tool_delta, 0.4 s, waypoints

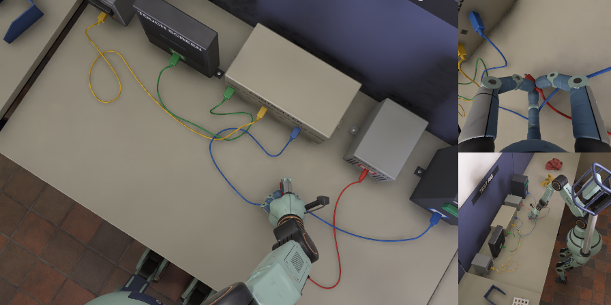R 145 1150 30, 2 85 53, -3 53 -85, 8, tips 0 -9 130, 12 4 132, -13 5 133. Base. Camera 1184, 0 99 11, 100 0 0

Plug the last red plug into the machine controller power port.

R516489514500517527492t500500500i492499495m508498496 B500500500
